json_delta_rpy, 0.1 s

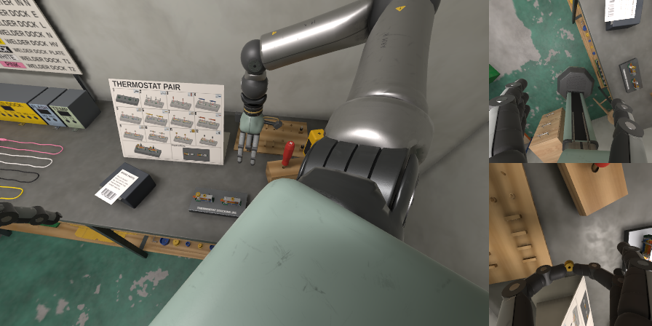R 385 -466 106, -2 5 -100, -42 91 6, 8, tips 0 -15 129, 23 78 144, 0 11 131, -23 78 145. L 397 102 361, 0 0 -100, 0 -100 0, 126, tips 0 76 145, 23 -74 147, 0 -74 147, -23 -74 147. Base. Head -52 52. Camera 99 -61 638, 38 -48 -79, -79 -62 0

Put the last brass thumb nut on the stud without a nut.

{"right": {"position": {"x": -4.8, "y": 22.4, "z": -0.3}, "rotation": {"roll": -0.2, "pitch": 0.1, "yaw": 10.2}, "grip": 0.00}}
